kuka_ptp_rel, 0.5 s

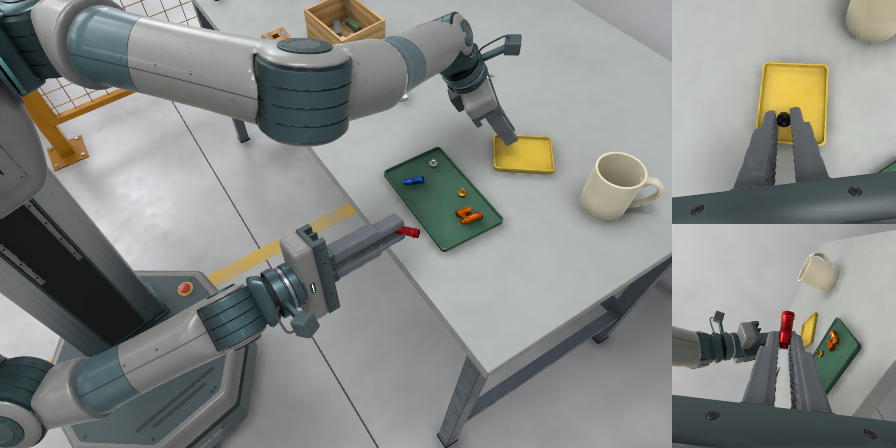R joints 43 -16 -57 75 -116 30 41, 557 448 151, 15 98 -9, 26 -12 -96, 12. L joints 96 15 111 93 -61 -52 108, 514 801 55, 34 42 -84, 78 -63 1, 15. Torso joints 706. Camera 845 144 771, -47 33 -82, 67 74 -8

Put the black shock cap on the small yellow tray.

R: GRIP(0.2)
L: PTP_REL {A1 -2.87, A2 0.55, A3 2.07, A4 -1.35, A5 2.91, A6 0.96, A7 -0.95}
L: GRIP(0.0)
